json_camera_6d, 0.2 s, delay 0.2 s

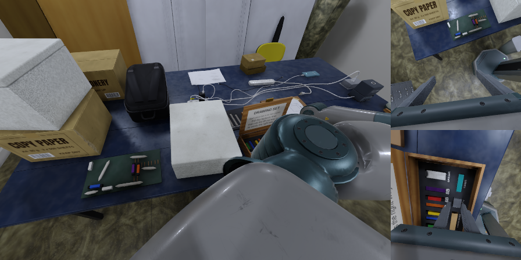R 424 101 749, -14 65 75, 27 75 -60, 33. L -521 316 178, 0 36 93, 100 1 -1, 128. Base. Head -45 52. Camera 1449, 0 -62 -78
{"right": {"position": [0.424, 0.101, 0.749], "rotation": [0.952, -0.119, 0.281, 0.272, 0.751, -0.602], "gripper": 0.033}, "left": {"position": [-0.521, 0.316, 0.178], "rotation": [0.013, -0.935, 0.355, 1.000, 0.010, -0.009], "gripper": 0.128}, "base": [0.000, 0.000, 0.000], "head": [-0.779, 0.901]}

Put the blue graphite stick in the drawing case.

{"right": {"position": [0.355, 0.012, 0.701], "rotation": [0.959, -0.124, 0.253, 0.257, 0.753, -0.605], "gripper": 0.020}, "left": {"position": [-0.521, 0.316, 0.178], "rotation": [0.013, -0.935, 0.355, 1.000, 0.010, -0.010], "gripper": 0.128}, "base": [0.000, 0.000, 0.000], "head": [-0.776, 0.899]}
